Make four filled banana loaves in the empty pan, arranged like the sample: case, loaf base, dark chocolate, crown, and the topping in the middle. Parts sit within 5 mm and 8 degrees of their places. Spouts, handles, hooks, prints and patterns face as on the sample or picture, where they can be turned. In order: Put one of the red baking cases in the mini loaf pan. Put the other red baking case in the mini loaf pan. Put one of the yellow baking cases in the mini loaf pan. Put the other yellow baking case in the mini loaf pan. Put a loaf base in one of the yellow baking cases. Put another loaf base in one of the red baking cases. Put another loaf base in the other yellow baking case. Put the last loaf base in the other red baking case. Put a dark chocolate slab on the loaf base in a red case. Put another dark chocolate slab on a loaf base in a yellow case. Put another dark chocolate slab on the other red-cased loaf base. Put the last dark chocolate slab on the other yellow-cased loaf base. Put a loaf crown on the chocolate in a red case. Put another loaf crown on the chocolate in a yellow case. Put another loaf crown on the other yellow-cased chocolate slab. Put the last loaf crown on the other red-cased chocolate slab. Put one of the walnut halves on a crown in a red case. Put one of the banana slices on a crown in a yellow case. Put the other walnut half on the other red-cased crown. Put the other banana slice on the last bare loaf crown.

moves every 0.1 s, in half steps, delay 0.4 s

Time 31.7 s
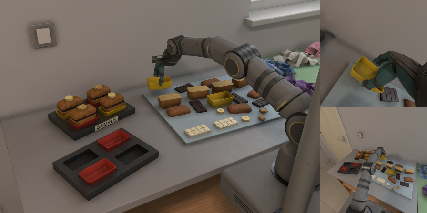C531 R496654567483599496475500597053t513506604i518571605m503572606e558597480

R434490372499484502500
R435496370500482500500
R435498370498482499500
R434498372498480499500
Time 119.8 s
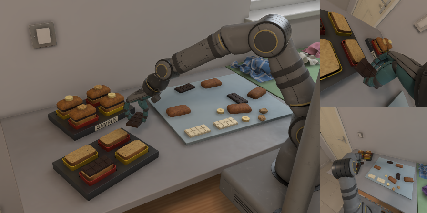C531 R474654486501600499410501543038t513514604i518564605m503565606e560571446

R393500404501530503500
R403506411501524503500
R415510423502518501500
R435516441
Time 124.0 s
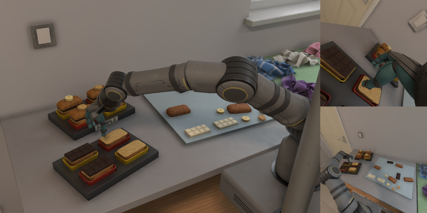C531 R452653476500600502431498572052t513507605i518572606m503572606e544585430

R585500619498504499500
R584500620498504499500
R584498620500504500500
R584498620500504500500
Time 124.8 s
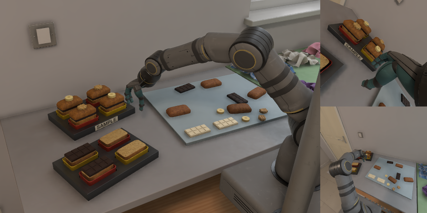C531 R478653512500600501434499575052t513507605i518572606m503572606e553577447

R586498621500504500500e527520566
R587498620500504500500e526524567
R585500619499504502500e526532567
R585502619499504502500e529538571
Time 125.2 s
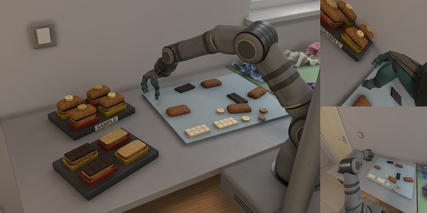C531 R493653534500600501436499577052t513507605i518572606m503572606e560577461

R585506619e530546574
R581514614500502500500
R577522607500502500500
R565534589500502500500
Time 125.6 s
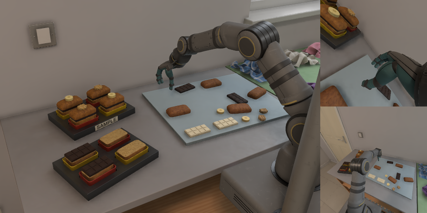C531 R505653551500600501437500578052t513507605i518572606m503572606e563580469

R552542570
R531544543
R517540523
R506526510
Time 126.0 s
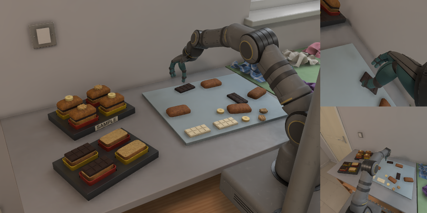C531 R518654569500600500438500579052t513507605i518572606m503572606e567589481

R503512504
hold
hold
hold
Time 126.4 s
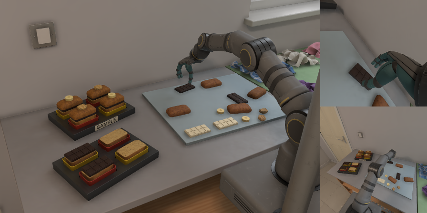C531 R525662579500600500439500579052t513507605i518572606m503572606e570598488

hold
hold
hold
R501500498
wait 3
R500514500
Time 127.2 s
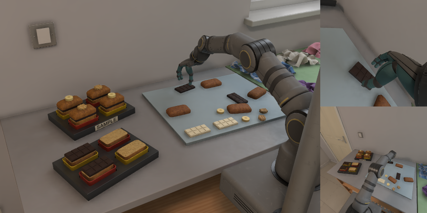C531 R525663579500600500439500579052t513507605i518572606m503572606e570598489

R500528500
R500540500
R502538501t500503500i500498500m500497500
R502528501t500505500i500496500m500495500
R502518501m500495500
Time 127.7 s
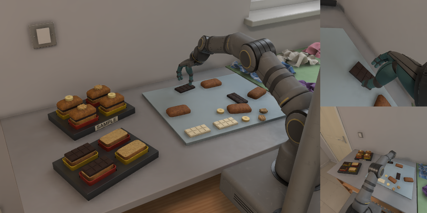C531 R525664579500600500439500579052t513507605i518572606m503572606e570599489

Rt500505500i500496500m500494500
R500502500t500504500i500495500m500494500
Rt500504500i500495500m500494500
Rt500499500i500495500m500499500
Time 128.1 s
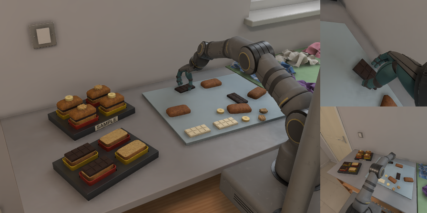C531 R525670579500600500439500579047t513510605i518569606m503569606e570601490

Rt500501500i500499500m500499500
Rt500505499i500497499m500498499
Rt500507499
Rt500507499m500497499
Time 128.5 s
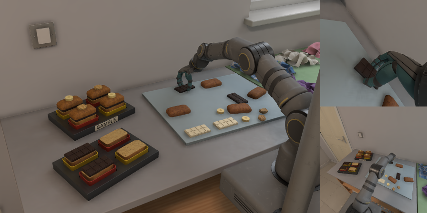C531 R525670579500600500439500579040t513512605i518565606m503564606e570601490

Ri500497500
R500496500
R501484498
R497466496
R493444484
R481432469
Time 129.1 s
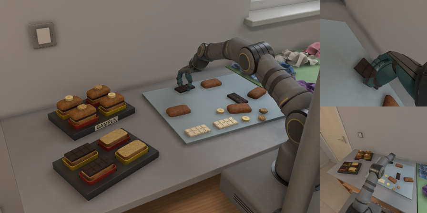C531 R525671579500600500439500579038t513513604i518564605m503564605e570601490

R464428441500498500500
R447436415500496500500
R433452394
R427468381500496500500
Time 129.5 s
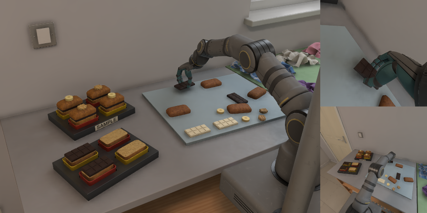C531 R524665577500600500439500579038t513513604i518564606m503564605e570599489

R424484377498496499500
R422492374498494499500
R423496375498494499500
R422498374500494500500
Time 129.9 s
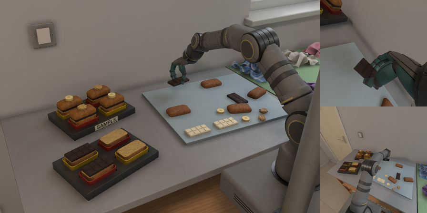C531 R513655561500600501438499578038t513513604i518564606m503564605e566584476

R422498376500494500500
R421498375500494500500
R421498375497494501500
R422498374497494501500
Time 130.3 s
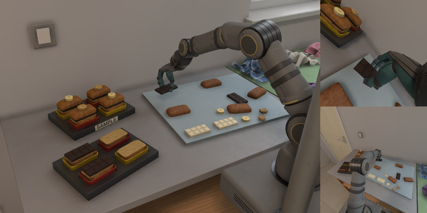C531 R501654541500600500435500576038t513513604i518564606m503564605e562577464

R423500375
R423500375500494500500
R421498375
R421500375500494500500
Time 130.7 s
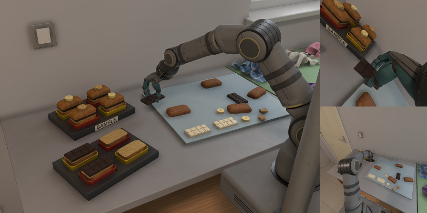C531 R489654523500600500433500574038t513513604i518564606m503564605e559575455

R423502379e468522427
R427504384500496500500e469526432
R437508396
R448512413
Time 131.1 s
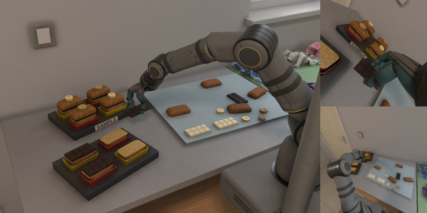C531 R474654500500600500431500572038t513513604i518564606m503564605e553576441

R462518440
R476520461
R489516482
R497510494
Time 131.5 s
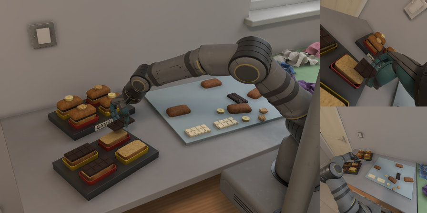C531 R463656482500600500430500571038t513513604i518564606m503564605e548580431

hold
hold
hold
hold
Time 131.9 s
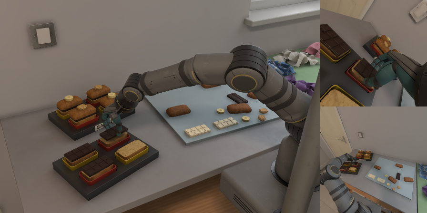C531 R460658477500600500430500571038t513513604i518564606m503564605e546582429

hold
hold
R503498504
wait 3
R502506501
R502516501502498501500t501504500m500498500
R502518501t500501500i500499500m500499500
